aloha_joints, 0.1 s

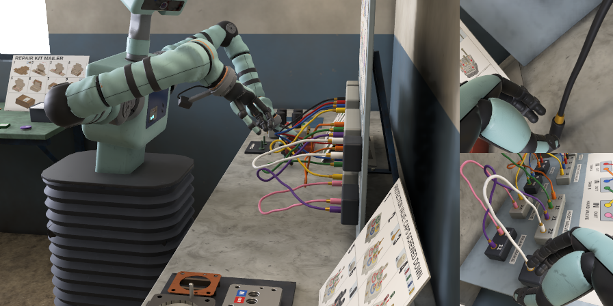R joints -1 99 29 97 -80 71 85, 488 -451 347, 58 -20 -79, 32 95 0, 27, tips 13 19 105, 18 59 105, 3 59 105. L joints -64 135 26 113 4 -30 150, 457 389 42, 10 -9 -99, -99 -15 -9, 27, tips 13 -20 105, 18 -59 106, 3 -59 106. Torso joints 215. Base. Camera 689 -1703 659, -20 94 -28, 98 21 -2
[-1.116, 2.365, 0.459, 1.965, 0.070, -0.527, 2.615, 0.33, 0.013, -0.020, 0.105, 0.018, -0.059, 0.106, 0.003, -0.059, 0.106, -0.013, 1.727, 0.512, 1.685, -1.388, 1.241, 1.481, 0.34, 0.013, 0.019, 0.105, 0.018, 0.059, 0.105, 0.003, 0.059, 0.105, 0.215, 0.000, 0.000, 0.000]

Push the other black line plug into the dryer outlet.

[-1.156, 2.403, 0.469, 1.946, 0.012, -0.543, 2.700, 0.33, 0.013, -0.020, 0.105, 0.017, -0.059, 0.106, 0.004, -0.059, 0.106, -0.014, 1.725, 0.514, 1.686, -1.389, 1.242, 1.480, 0.34, 0.012, 0.019, 0.105, 0.018, 0.060, 0.105, 0.003, 0.060, 0.106, 0.215, 0.000, 0.000, 0.000]
